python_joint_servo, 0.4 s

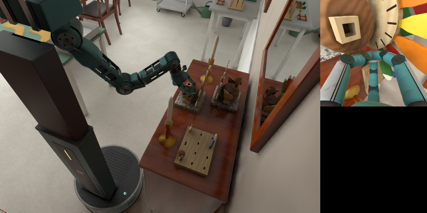R joints 54 26 97 10 -104 63, 358 -463 124, -1 -71 -70, -52 -60 61, 0, tips 0 -6 150, 5 3 151, -11 7 153. Torso joints 775. Base. Camera -431 -580 899, 61 23 -76, 39 -92 3
arm.servo_j([0.948, 0.450, 1.694, 0.174, -1.810, 1.105])
arm.gripper.move(0.000)
arm.move_thumb(0.000, -0.006, 0.150)
arm.move_index(0.005, 0.003, 0.151)
arm.move_middle(-0.011, 0.007, 0.153)
torso.move(0.775)
base.move(0.000, 0.000, 0.000)

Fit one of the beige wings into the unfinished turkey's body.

arm.servo_j([0.945, 0.445, 1.672, 0.172, -1.784, 1.102])
arm.gripper.move(0.036)
arm.move_thumb(0.000, 0.019, 0.132)
arm.move_index(-0.026, -0.016, 0.120)
arm.move_middle(0.026, -0.015, 0.119)
